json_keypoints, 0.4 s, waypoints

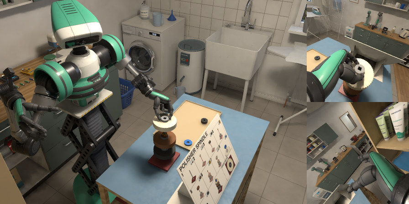R 342 -461 518, 81 49 -32, 51 -86 -3, 96, tips 15 -12 123, 21 106 124, 4 106 125, -13 107 122, -28 104 102. L 517 5 287, 48 -56 -68, -75 -66 1, 20, tips 15 -22 124, 15 -70 125, 7 -45 63, -10 -42 56, -22 -41 51. Base. Camera 1018 -836 1076, -45 68 -58, 84 55 -2
{"right": {"points": [244.9, -520.1, 556.0, 312.4, -411.0, 520.0, 371.7, -510.6, 516.1], "thumb": [14.9, -12.0, 123.1], "index": [21.1, 105.6, 124.2], "middle": [3.9, 106.3, 125.3], "ring": [-12.5, 106.7, 121.6], "little": [-28.1, 104.4, 102.2]}, "left": {"points": [459.0, 71.5, 368.1, 501.6, -8.5, 286.9, 531.5, 17.8, 286.5], "thumb": [15.5, -22.4, 124.3], "index": [14.9, -69.6, 125.0], "middle": [6.7, -44.8, 63.0], "ring": [-10.5, -42.4, 56.0], "little": [-21.8, -41.5, 51.0]}, "base": [0.0, 0.0, 0.000]}

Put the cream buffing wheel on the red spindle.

{"right": {"points": [244.9, -519.8, 556.1, 312.4, -410.7, 520.1, 371.7, -510.4, 516.2]}, "left": {"points": [459.6, 71.2, 337.9, 508.0, -3.7, 256.7, 526.5, 12.5, 256.5], "thumb": [16.3, -38.2, 121.0], "index": [16.9, -55.6, 121.7], "middle": [6.8, -44.3, 63.4], "ring": [-10.2, -42.3, 56.0], "little": [-21.2, -41.1, 51.2]}}
